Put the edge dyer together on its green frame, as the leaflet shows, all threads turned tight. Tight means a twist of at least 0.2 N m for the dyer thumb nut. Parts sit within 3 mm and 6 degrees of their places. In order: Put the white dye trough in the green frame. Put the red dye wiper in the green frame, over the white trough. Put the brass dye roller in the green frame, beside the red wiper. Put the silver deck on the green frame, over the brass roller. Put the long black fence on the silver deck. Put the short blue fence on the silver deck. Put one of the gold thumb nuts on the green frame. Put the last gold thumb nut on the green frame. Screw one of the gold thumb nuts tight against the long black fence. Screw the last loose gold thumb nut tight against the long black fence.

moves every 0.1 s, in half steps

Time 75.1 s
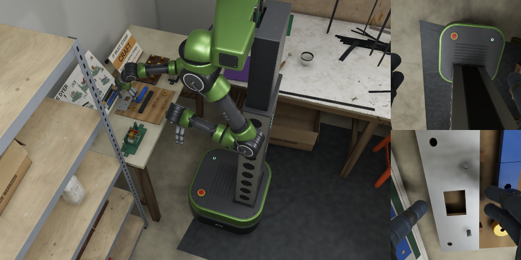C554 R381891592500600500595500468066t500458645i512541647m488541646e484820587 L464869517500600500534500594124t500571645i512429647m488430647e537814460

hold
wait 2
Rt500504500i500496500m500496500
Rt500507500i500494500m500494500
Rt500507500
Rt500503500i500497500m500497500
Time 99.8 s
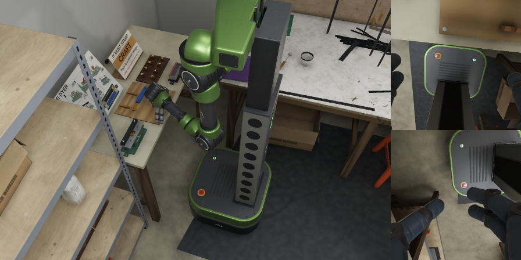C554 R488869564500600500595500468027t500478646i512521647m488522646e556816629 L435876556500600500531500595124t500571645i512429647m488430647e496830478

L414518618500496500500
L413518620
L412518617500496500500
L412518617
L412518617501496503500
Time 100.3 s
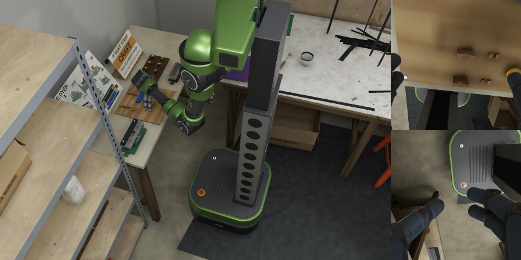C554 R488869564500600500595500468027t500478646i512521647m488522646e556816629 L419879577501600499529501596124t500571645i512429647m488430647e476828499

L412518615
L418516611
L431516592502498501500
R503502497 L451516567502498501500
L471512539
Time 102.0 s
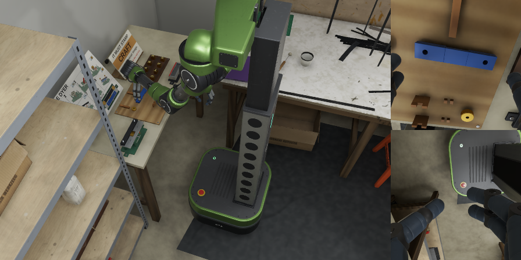C554 R489869564500600500595500468027t500478646i512521647m488522646e555816629 L402884600500600500527500596124t500571645i512429647m488430647e457816520

hold
L501512496
L501524496
L501538496
L501544496
L501544496
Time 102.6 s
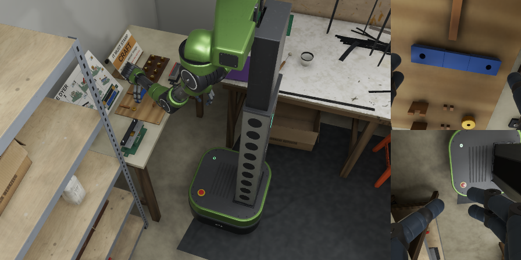C554 R489869564500600500595500468027t500478646i512521647m488522646e555816629 L402888600500600500527500596124t500571645i512429647m488430647e456816521

L501538496
L501526496
hold
hold
hold
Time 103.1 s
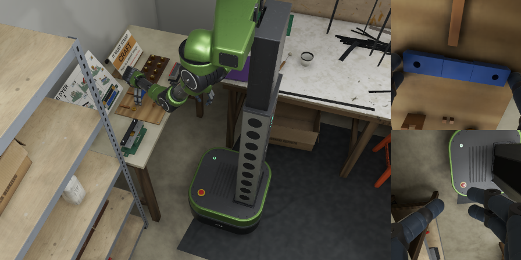C554 R489869564500600500595500468027t500478646i512521647m488522646e555816629 L401894600500600500527500596124t500571645i512429647m488430647e455815522

hold
Lt500495500i500505500m500505500
hold
Lt500495500i500505500
Lt500498501i500501501
Lt500491503i500507503m500505502
Lt500485503i500513503m500510502
Lt500483503i500515503m500511503
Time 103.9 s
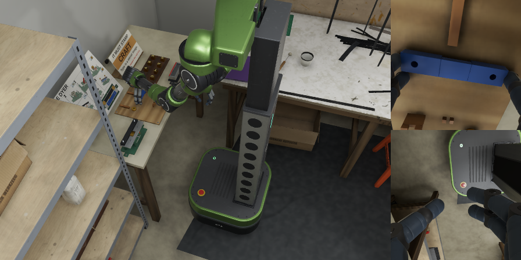C554 R489869564500600500595500468027t500478646i512521647m488522646e555816629 L402894600500600500527500596112t500565647i512432647m488438648e455815522

L503498499t500484502i500518503m500510502
L503488499i500521503m500509501
L503474499502502501500i500523503m500507500
L503446491t500488501i500521503m500504500
L502418475t500491501i500516503m500499500
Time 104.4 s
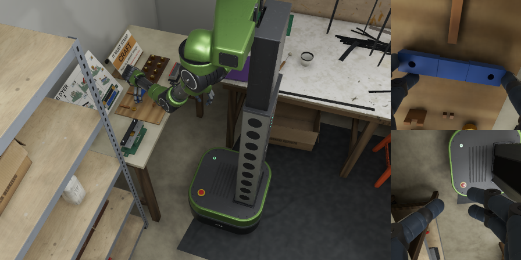C554 R489869564500600500595500468027t500478646i512521647m488522646e555816629 L402890600500600500527500596105t500562647i512431646m488448649e456816521

L502406446t500494501i500514503m500496500
L502418411500498500500t500497501i500511503m500494499
L501442384t500499501i500509503m500493499
L501462367i500509502m500494499
L501476360498498499500t500496501i500511503m500497500
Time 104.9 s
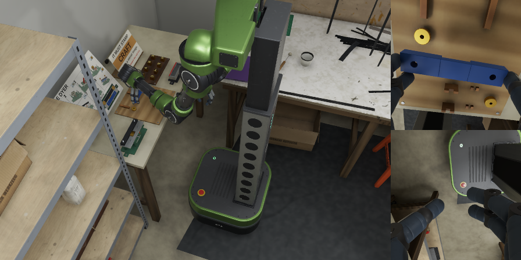C554 R489869564500600500595500468027t500478646i512521647m488522646e555816629 L401875584500600501527499596111t500565646i512432647m488441648e463823508

L502482358t500490501i500513502m500502500
L502484358t500485502i500516503m500507501
L500484356498498499500t500484502i500517503m500508501
L500482356t500487502i500516503
L500482358t500491502i500514503m500501500
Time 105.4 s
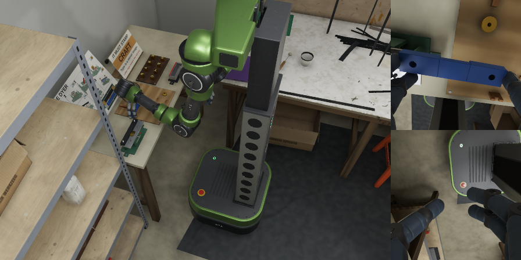C554 R489869564500600500595500468027t500478646i512521647m488522646e555816629 L401872556500600500525500597106t500563646i512432646m488447649e472828495

L500482358498498499500t500495501i500512502m500496499
L500484358t500497501i500511502m500494499
L500494368t500498501i500509502m500493499
L502510386t500498501i500508502
L502526416498498499500m500497499
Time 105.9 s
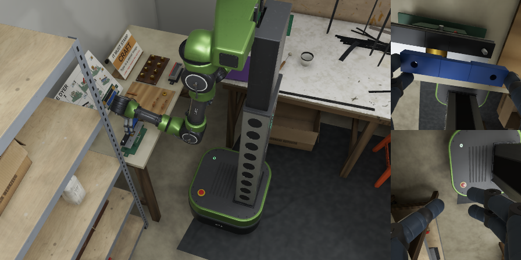C554 R489869563500600500595500468027t500478646i512521647m488522646e555816629 L400869529500600500524500597112t500566646i512433646m488441648e479829487

L503542450t500493501i500511502m500501500
L502540477t500489501i500513502m500504500
L501528492t500489502
Lt500491501i500512502
Lt500495501i500510502m500499500
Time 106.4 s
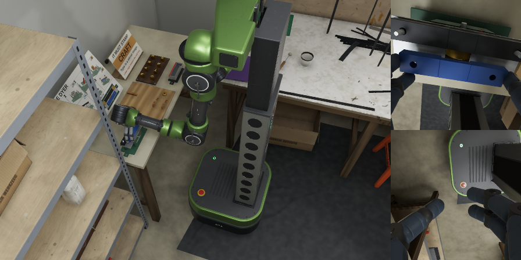C554 R489869564500600500595500468027t500478646i512521647m488522646e555816629 L400876523501600500524500597109t500564646i512432646m488443648e481830486

Lt500497501i500509503m500497500
Lt500498501i500508502m500495499
L503502499t500499501i500506502m500495499
L504504501i500505501
L505508504501500498500t500496501i500507502m500499500
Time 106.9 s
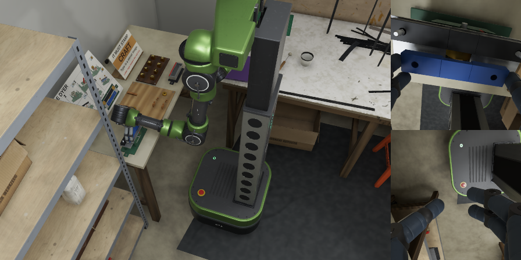C554 R489869563500600500595500468027t500478646i512521647m488522646e555816629 L400876523500600499524500597114t500566645i512433646m488438647e481830486

L504510506t500493501i500509502m500502500
L503508503t500491502i500510502m500504501
L502508501i500511502
L503508499t500493502i500509502
L503510499t500495501i500508502m500499500
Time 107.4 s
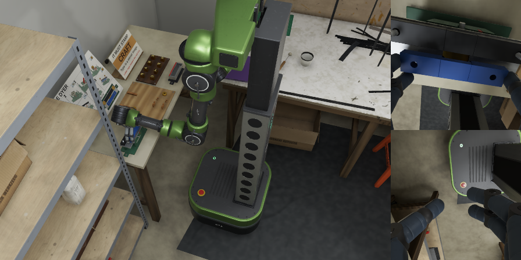C554 R489869563500600500595500468027t500478646i512521647m488522646e555816629 L401878523501600500524500597110t500565646i512433646m488442648e481830486

L503510499t500496501
L503510499
L503510499
L503510499i500510502
L503508499t500495501
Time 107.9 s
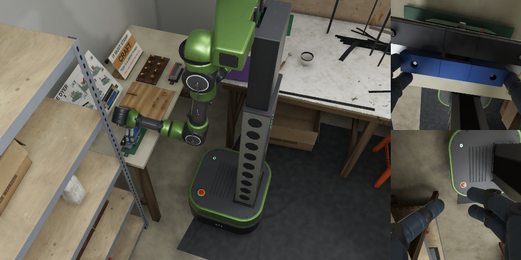C554 R489869563500600500595500468027t500478646i512521647m488522646e555816629 L401880523501600500524500597111t500565646i512433646m488440648e481830486

hold
hold
Li500509502
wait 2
Lt500498501i500504501
Lt500501500i500501500
Lt500502500i500499500m500498500
Lt500502500i500497500m500497500
Lt500503500i500496500m500495500
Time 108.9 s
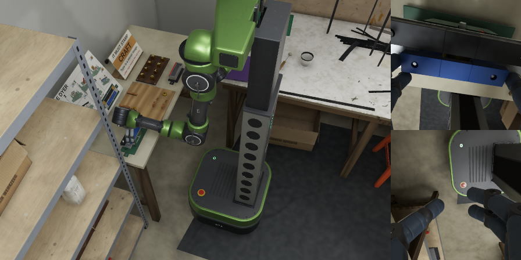C554 R489869563500600500595500468027t500478646i512521647m488522646e555816629 L401880523501600500524500597116t500568645i512431646m488438648e481830486

Lt500504500i500496500m500493500
Li500499500m500493499
Li500501501m500495499
Lm500497499
L503498499
L503490499
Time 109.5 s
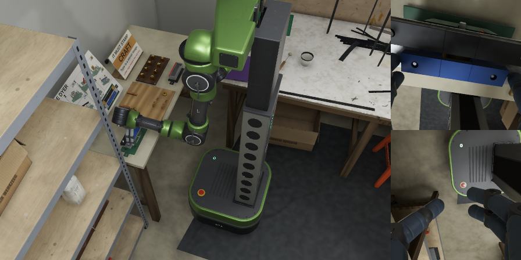C554 R489869563500600500595500468027t500478646i512521647m488522646e555816629 L401880523501600500524500597125t500572645i512429647m488430647e481830486

L503478499
L500468500
L500462500
L502468501m500499500
L503480499
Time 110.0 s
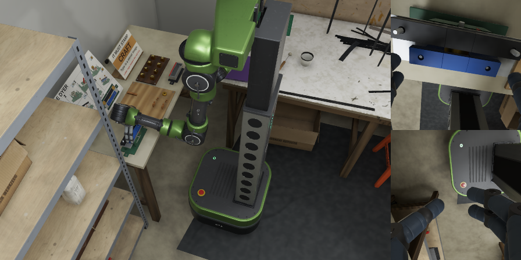C554 R489869563500600500595500468027t500478646i512521647m488522646e555816629 L401874523501600500524500597125t500572645i512429647m488429647e481830486

hold
hold
hold
L502492501t500495500i500504500m500504500
L503486503t500488500i500512500m500512500
L508484513t500488500
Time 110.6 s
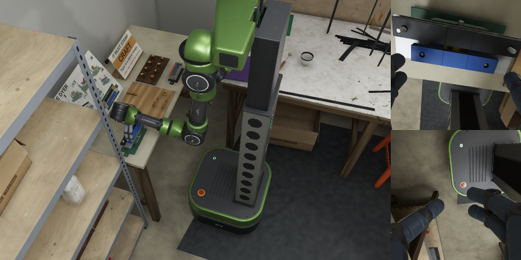C554 R489869563500600500595500468027t500478646i512521647m488522646e555816629 L401872524501600500524500597110t500564646i512437647m488437647e480830486

L514486526t500488500i500511500m500511500
L521496543t500488500i500511500m500511500
L524502557t500488500i500511500m500511500
L530508566t500488500i500511500m500511500
L530512570t500488500i500511500m500511500
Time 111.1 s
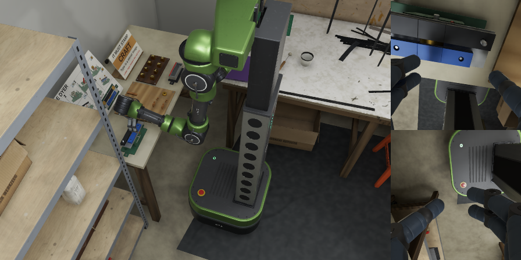C554 R489869564500600500595500468027t500478646i512521647m488522646e555816629 L405871533501600499524500597077t500547646i512453647m488452647e481830487

L531512573t500488500i500511500m500511500
L531512573t500488500i500512500m500511500
L531512573t500488500i500512500m500512500
L531512573t500488500i500512500m500512500
L531512573t500488500i500512500m500512500
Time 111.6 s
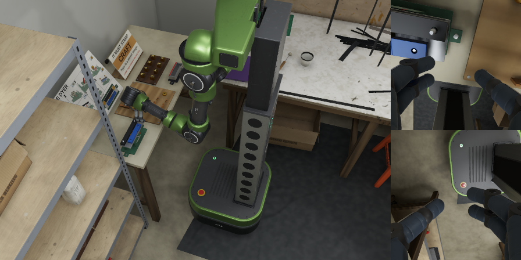C554 R489869564500600500595500468027t500478646i512521647m488522646e555816629 L411874548501600499524501597043t500529646i512469647m488469647e482830489

L531512573t500494500i500511500m500511500
L531512573501500503500t500495500i500506500m500506500
L531512573i500501499m500502499
L531512573t500494499i500503499m500503499
L531512573502498501500t500499500i500502500m500502500
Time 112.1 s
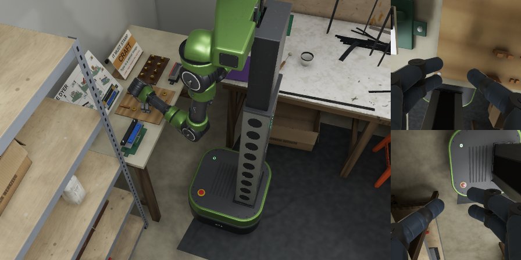C554 R489869564500600500595500468027t500478646i512521647m488522646e555816629 L417876563500600499524501597026t500521645i512477646m488477646e481829491

L532512571t500501500
L532512571
L532512571
L531512573
L531512573
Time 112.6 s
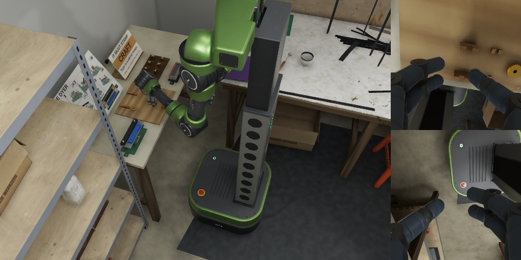C554 R489869564500600500595500468027t500478646i512521647m488522646e555816629 L423879577500600499523501597027t500523646i512479647m488478647e479829496

L531512573
L531512573
L532512571
L532512571
L531512568
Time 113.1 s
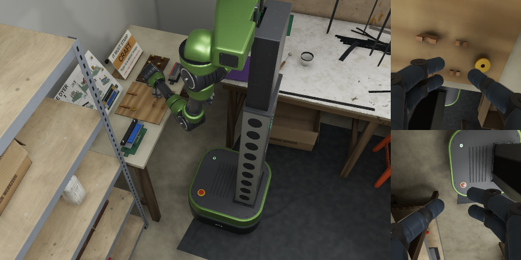C554 R489869564500600500595500468027t500478646i512521647m488522646e555816629 L429881592500600499523500597027t500523646i512479647m488478647e476827503

L528510563
L524510553
L518510538
L513510524
L507508511
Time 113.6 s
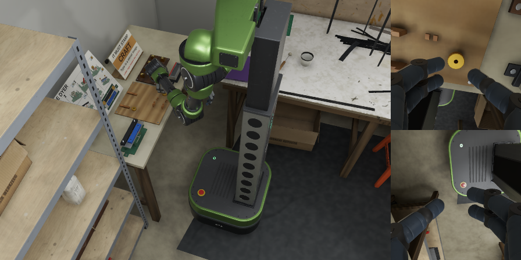C554 R489869564500600500595500468027t500478646i512521647m488522646e555816629 L432883601500600500523500597027t500523646i512479647m488478647e475825510

hold
hold
hold
L503512499
L503524497502502501500
L501538496
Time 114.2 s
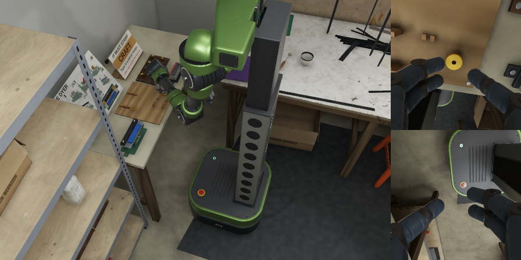C554 R489869564500600500595500468027t500478646i512521647m488522646e555816629 L433885601500600500523500597027t500523646i512479647m488478647e475825510

L501544496
L501544496499502502500
L501540498
L503526499
hold
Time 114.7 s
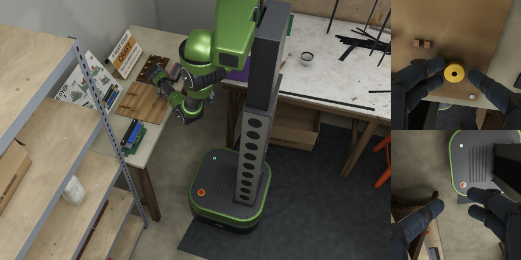C554 R489869564500600500595500468027t500478646i512521647m488522646e555816629 L433893601500600500524500597027t500523646i512479647m488478647e474825510

hold
hold
Lt500496500i500505500m500505500
Lt500495500m500506500
Lt500495500i500505500
Lt500495500i500506500m500506500
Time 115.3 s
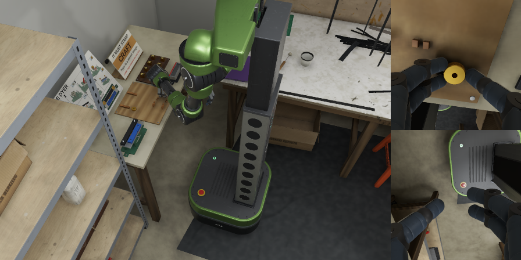C554 R489869564500600500595500468027t500478646i512521647m488522646e555816629 L433893601499600500524500597020t500519646i512482647m488482647e474825510

Lt500499499i500501499m500502499
Lt500493497i500505498m500505498
Lt500488495i500509496m500509496
Lt500484494i500512496m500512496
L501498498m500512496
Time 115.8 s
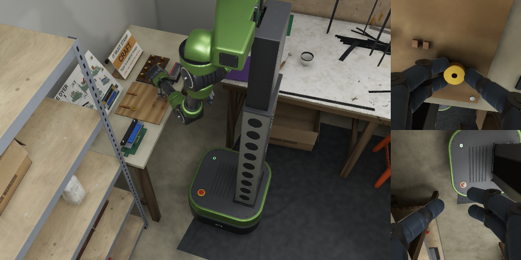C554 R489869564500600500595500468027t500478646i512521647m488522646e555816629 L433893601500600500524500597016t500517645i512484646m488484647e474825510

L499482496500498500500t500486495
L497464490500496500500t500487495
L483450464500482500500
L466446435500466500500
L449450405500452500500
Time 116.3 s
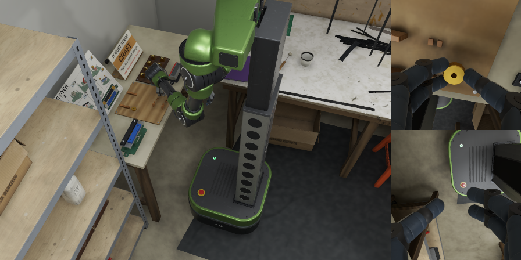C554 R489869564500600500595500468027t500478646i512521647m488522646e555816629 L430887597500600500517500599016t500517645i512484647m488484647e476826507

L439454391500444500500
L435460384500440500500
L434462381500438500500
L434464381500438500500
L434462381499438502500
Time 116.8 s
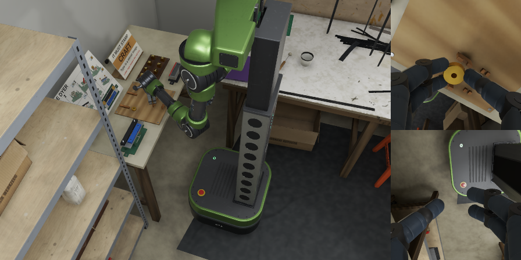C554 R489869564500600500595500468027t500478646i512521647m488522646e555816629 L417879575500600501477499597016t500517645i512484647m488484647e481829494

L436462382499438502500
L436464382497438501500
L435464384498438499500
L438466389498442499500
L448476407499452502500
